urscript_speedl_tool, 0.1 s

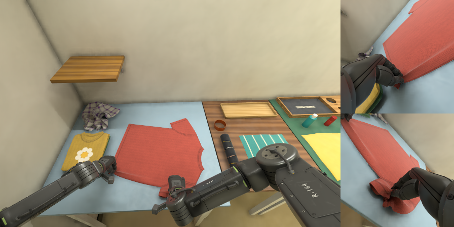R 11 679 218, 0 100 6, -8 -6 100, 0, tips 13 32 105, 19 42 106, 3 40 106, -11 38 102, -24 40 92. L -261 688 304, 0 100 0, -13 0 -99, 0, tips 13 -32 106, 17 -43 106, 4 -42 106, -10 -38 103, -23 -40 92. Base. Camera 708, 0 72 70, 100 0 0

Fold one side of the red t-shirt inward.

speedl(in_tool([-0.010, 0.046, -0.062, -0.09, -0.01, 0.02]), a=5) # right
rq_move(255) # right
set_thumb([0.000, 0.000, 0.000]) # right
set_index([0.000, 0.000, 0.000]) # right
set_middle([0.000, 0.000, 0.000]) # right
set_ring([0.000, 0.000, 0.000]) # right
set_little([0.000, 0.000, 0.000]) # right
speedl(in_tool([0.000, -0.009, -0.034, 0.00, 0.00, 0.00]), a=5) # left
rq_move(255) # left
set_thumb([0.000, 0.000, 0.000]) # left
set_index([0.000, 0.000, 0.000]) # left
set_middle([0.000, 0.000, 0.000]) # left
set_ring([0.000, 0.000, 0.000]) # left
set_little([0.000, 0.000, 0.000]) # left
set_base([0.000, 0.000, 0.00])
